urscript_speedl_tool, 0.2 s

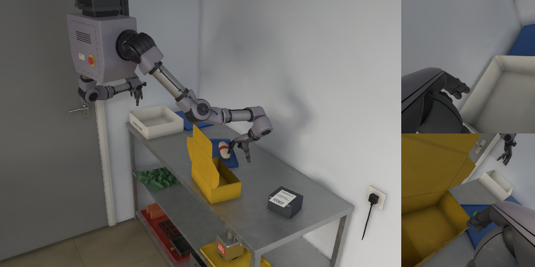R 208 849 1552, -3 100 3, -71 -4 70, 96, tips 15 -12 123, 26 105 124, 5 106 125, -11 40 68, -27 37 62. L -389 818 2217, 2 100 2, 0 2 -100, 96, tips 15 12 123, 26 -105 124, 5 -106 125, -16 -106 122, -40 -102 103. Base. Camera 1876, 1 43 90, 100 -2 0

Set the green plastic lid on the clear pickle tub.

speedl(in_tool([0.005, 0.028, 0.021, 0.00, 0.00, 0.00]), a=5) # right
rq_move(0) # right
set_thumb([0.000, 0.006, 0.002]) # right
set_index([0.000, -0.005, 0.000]) # right
set_middle([0.000, -0.005, 0.000]) # right
set_ring([0.001, 0.000, -0.006]) # right
set_little([0.003, -0.002, -0.007]) # right
speedl(in_tool([0.000, 0.000, 0.000, 0.00, 0.00, 0.00]), a=5) # left
rq_move(0) # left
set_thumb([0.000, 0.000, 0.000]) # left
set_index([0.000, 0.000, 0.000]) # left
set_middle([0.000, 0.000, 0.000]) # left
set_ring([0.000, 0.000, 0.000]) # left
set_little([0.000, 0.000, 0.000]) # left
set_base([0.000, 0.000, 0.00])
